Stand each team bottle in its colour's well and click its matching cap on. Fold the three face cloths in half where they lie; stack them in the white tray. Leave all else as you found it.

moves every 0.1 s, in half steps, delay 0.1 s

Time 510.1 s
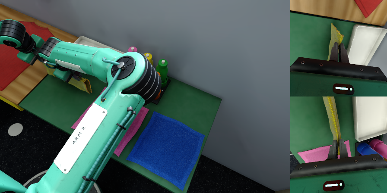C559 R435681383513596524544473585006e496592317 L395681403512596525544472585004e296631388

R494512487504500499500 L495514487503500497500
R493514486506500498500 L494516483505500496500
R492516482506500498500 L493516479506500498500
R490518478506500498500 L491516480506500498500
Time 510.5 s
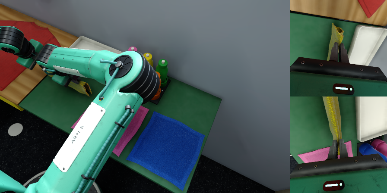C559 R433685380515595527544469584006e495592318 L393685399514595528544469584004e293633387

R490518476505500496500 L490518478505500496500
R490518476505500496500 L490518476505500496500
R490518476506500498500 L490518476506500498500
R490518476506500498500 L490518476506500498500
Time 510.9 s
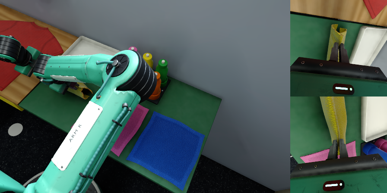C559 R430689375517594531543465583006e494593319 L391690395516593532543464583004e290636385

R492520475506500498500 L490518476505500496500
R490520476505500496500 L490520476505502496500
R490520476505500496500 L490520476506500498500
R490518478506500498500 L490518478506500498500
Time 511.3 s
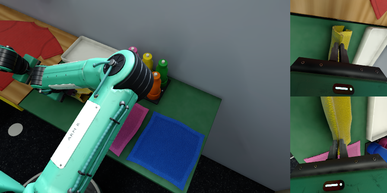C559 R428694370519592535542460581006e491595321 L388694390518592535542460581004e287638383

R492518477506500498500 L490520478506500498500
R492520475505500496500 L490520478508500497500
R490520478505500496500 L490518478507500496500
R490520478506500498500 L490518478505500496500
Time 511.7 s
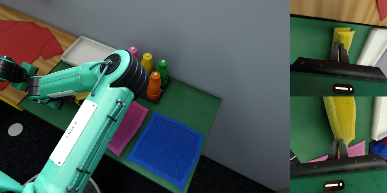C559 R426698367521590538541457580006e489597323 L386698386520590539542456580004e284641381

R490520478506500498500e485510511 L490520476506500498500
R492518477506500498500 L490518478506500498500
R491516480505500496500 L492516482505500496500
R494514483505502496500 L494514483
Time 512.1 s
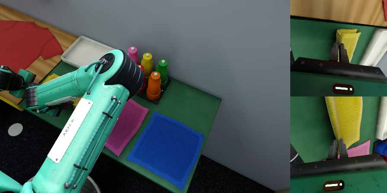C559 R423703362523588542541452578006e486600325 L384703381522588542541452578004e282644379

R495512485 L494512483504500499500
R495510487504500499500 L495508487504500499500
R496508489 L496508489504500499500
R497504491 L497506491
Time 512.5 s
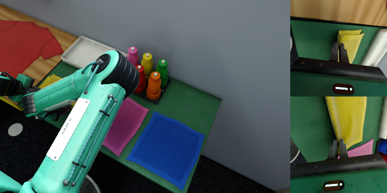C559 R422705360523587544540450577006e484602327 L383706379523587544540450577004e281646378

R499502492502500499500 L498502494
L499500496
R501500497
hold
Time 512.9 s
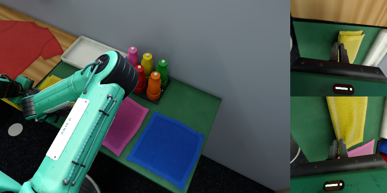C559 R422706359524586545540450576006e483603327 L382706379523587544540450577004e281646378

hold
R501498497500500500522 L501498497500500500524
hold
hold
hold
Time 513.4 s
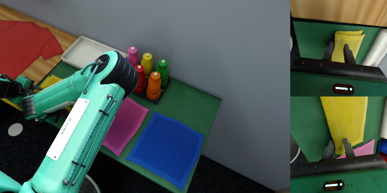C559 R422706359524586544540450577028e483603327 L382706379523587544540450577028e281646378

hold
R498496494498500501500 L498494494498500501500
R496492489494500502504 L497492491497500503504
R493486486491500505500 L495486485493500504500
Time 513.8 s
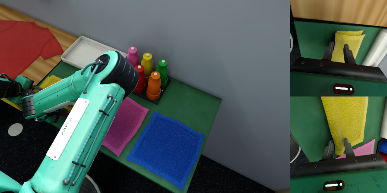C559 R422705358523588542541453578032e484602327 L382705377522588542541453578032e281645378

R492482482487500506505 L494482481487500506500
R492476482486500509500 L492476482486500507500
R492470484484500510500 L492470484484500510505e506474511
R495468487484500510500 L496468489484500510500
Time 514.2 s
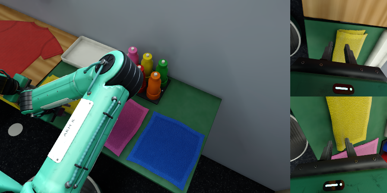C559 R420700355518593533543463582034e488599324 L380701374517593533543463582037e281641379

R497468492484500510505e522484484 L500468494484500510500
R499468498484500508500e520482485 L499468498482500510500
R501468502484500508500e520486485 L502468499484500508504
R503472501484500508500 L503472501486500507500
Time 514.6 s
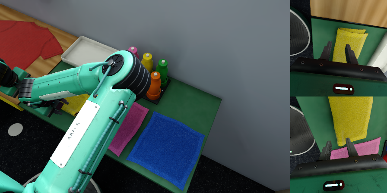C559 R420694355511597521545476586039e492595321 L380694374511597521545476586041e283637381

R503474501486500507505 L503476501486500509503
R503480501491500505500 L503480501489500506500
R502488499495500504500 L502486499495500504500
R501494497
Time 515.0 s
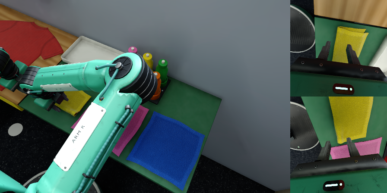C559 R420689355507599512546486588044e495595319 L381690375507599513546486588044e285635383

L501496497500500500500
L499498498
hold
hold
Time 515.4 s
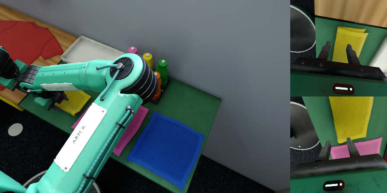C559 R420689355507599512546486588044e495595319 L380690375507599513546486588044e285635383

hold
R509498497498500501500 L511498496
R521498493 L523500494498500501500
R539500489499500503500 L539500491
R553500488499500503500 L551500489497500503500
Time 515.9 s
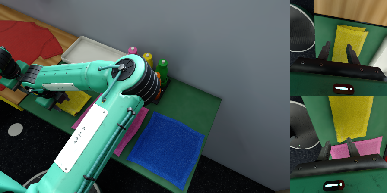C559 R423689354507599511546487588044e499596316 L384690374506599512546487588044e291636386

R568502483497500503500 L569500485497500503500
R578502482494500502500e559500450 L581500483496500501500
R586500479494500502500e561500443 L587500483494500502500e600506527
R588500478494500502503e565504436 L591500482494500502503
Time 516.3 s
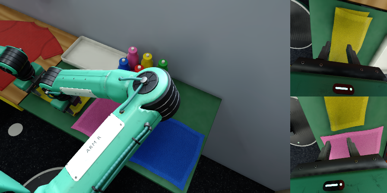C559 R442690351504600508547491588044e513596305 L402690371504600508546491588044e311638392

R592502479497500503500e565508429 L593500481494500502500
R592502479497500503500e558510429 L593500481495500504500
R592500479494500502500e554510429 L593500481495500504500
R592502479494500502500e544510432 L593502481494500502500
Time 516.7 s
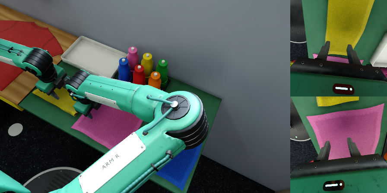C559 R460691347502600505546495588047e526597289 L420691368501600504547496588047e334639394

R590508478494500502500 L591506482496500501500
R584514480494500502500 L587514481496500501500
R575530479496500501500 L578532480
R563546481 L563546481497500499500
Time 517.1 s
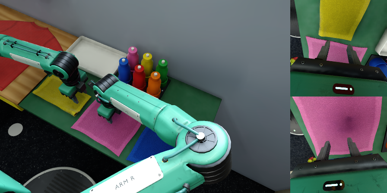C559 R481695341500600500546500589047e534602275 L442695363499600500546500589047e354643391

R545550483 L545550483
R527544487500500500503e509520489 L527544487499500498503
R514532491 L514534491
R509520495 L507522496
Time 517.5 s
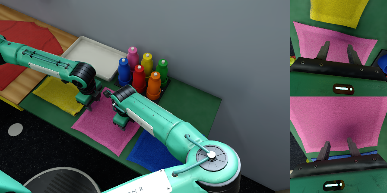C559 R489704338499600500546501589050e537607271 L450704360499600499546501589050e361648388

R503510497 L503510497
hold
hold
hold
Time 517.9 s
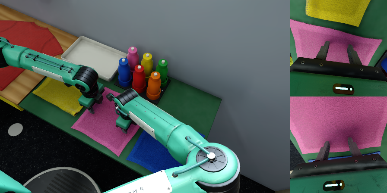C559 R490707338499600500546500589050e537607270 L451707360500600499546500589050e362649388

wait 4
R494498502 L496500499
hold
L496498499
hold
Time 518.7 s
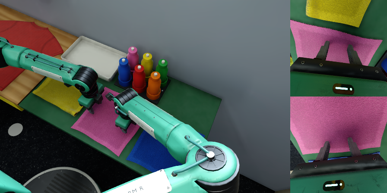C559 R490707338499600500546500589050e537607271 L450707360500600499546501589050e362649388

hold
R499502503 L499504503
R499506504 L498508505
R499506503 L497510503
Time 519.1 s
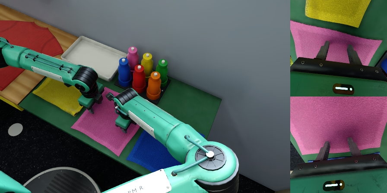C559 R490708339499600500546500589050e537608271 L450708361500600499546501589050e361650388

R500506500 L497506499
R499502498 L497502499
hold
hold
L497498499
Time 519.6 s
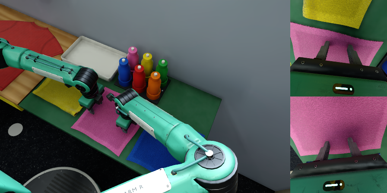C559 R490708339499600500546500589050e537608272 L450709361500600499546501589050e361650387

hold
R497500499 L497500499
R497504499 L497504499
R497504499 L497506499
R497504499 L500504500500500500497
R497504499500500500497 L498504501500500500496
